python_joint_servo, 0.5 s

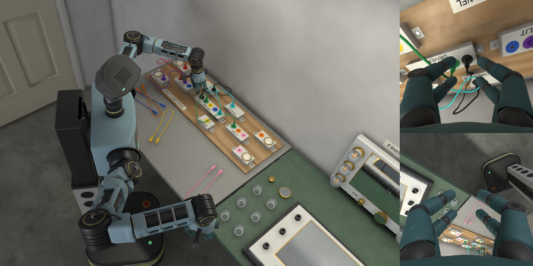R joints 44 122 -32 116 -56 90 30, 310 -439 303, 5 12 -99, -92 40 0, 31, tips 19 -24 131, 19 24 131, -19 24 131, -19 -24 131. L joints 64 80 -68 105 80 -81 -53, 459 407 115, 13 2 -99, -20 98 0, 31, tips 19 24 131, 19 -23 131, -19 -24 131, -19 23 131. Torso joints 686. Base. Camera 137 -934 1500, 16 60 -79, 98 -17 7
right.servo_j([0.772, 2.137, -0.562, 2.023, -0.970, 1.578, 0.530])
right.gripper.move(0.031)
right.move_thumb(0.019, -0.024, 0.131)
right.move_index(0.019, 0.024, 0.131)
right.move_middle(-0.019, 0.024, 0.131)
right.move_ring(-0.019, -0.024, 0.131)
left.servo_j([1.116, 1.399, -1.194, 1.839, 1.400, -1.407, -0.928])
left.gripper.move(0.031)
left.move_thumb(0.019, 0.024, 0.131)
left.move_index(0.019, -0.023, 0.131)
left.move_middle(-0.019, -0.024, 0.131)
left.move_ring(-0.019, 0.023, 0.131)
torso.move(0.686)
base.move(0.000, 0.000, 0.000)

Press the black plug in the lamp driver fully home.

right.move_middle(-0.019, 0.024, 0.130)
left.servo_j([1.098, 1.397, -1.203, 1.838, 1.387, -1.381, -0.923])
left.move_ring(-0.019, 0.024, 0.131)
